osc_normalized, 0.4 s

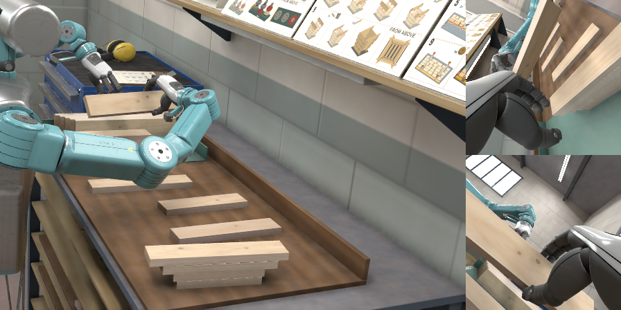R 524 166 213, -20 76 -62, -15 60 79, 51, tips 16 14 125, 20 81 125, 4 81 125. L 449 322 180, 40 -2 -92, -27 95 -14, 39, tips 15 -20 124, 21 -74 125, 4 -74 125. Base. Camera -123 -1660 696, 42 85 -31, 90 -42 10

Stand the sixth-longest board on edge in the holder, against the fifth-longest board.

[0.002, -0.004, 0.003, 0.000, 0.000, -0.009, 0.23, 0.000, 0.000, 0.000, 0.000, 0.000, 0.000, 0.000, 0.000, 0.000, 0.059, -0.428, 0.276, -0.441, -0.087, -0.043, 0.18, 0.000, 0.000, 0.000, 0.000, 0.000, 0.000, 0.000, 0.000, 0.000, 0.000, 0.000, 0.000]
